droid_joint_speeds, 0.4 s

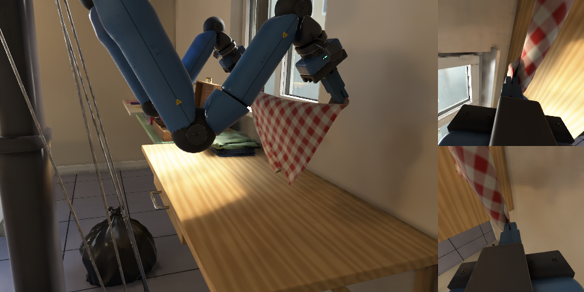R joints 9 20 126 5 -109 -95, 579 -273 1186, 61 -1 -79, 79 -1 61, 2. L joints 2 20 126 2 -109 -91, 583 228 1184, 61 -1 -79, -79 0 -61, 2. Torso joints 779. Base. Camera 42 -926 1264, 34 91 -25, 94 -34 2

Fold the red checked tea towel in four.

[0.00, 0.00, 0.00, 0.00, 0.00, 0.00, 1.00, 0.00, 0.00, 0.00, 0.00, 0.00, 0.00, 1.00, -0.086, 0.000, 0.000, 0.000]
